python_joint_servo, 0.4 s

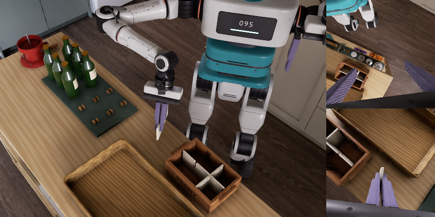R joints 93 58 -95 121 -109 79 68, 471 -238 154, 34 -2 -94, -4 -100 1, 5. L joints 155 34 -124 90 140 -101 44, 389 207 460, 0 0 -100, 0 100 0, 128. Torso joints 364. Base. Camera 1216 -39 1140, -64 -16 -75, -24 97 0
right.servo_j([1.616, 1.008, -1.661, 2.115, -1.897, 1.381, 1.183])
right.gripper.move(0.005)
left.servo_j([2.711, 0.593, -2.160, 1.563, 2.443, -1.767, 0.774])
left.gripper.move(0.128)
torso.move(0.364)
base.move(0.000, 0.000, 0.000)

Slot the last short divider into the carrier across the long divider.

right.servo_j([1.619, 0.640, -1.659, 1.827, -1.899, 1.492, 1.551])
right.gripper.move(0.000)
left.servo_j([2.711, 0.591, -2.159, 1.556, 2.446, -1.772, 0.772])
torso.move(0.361)
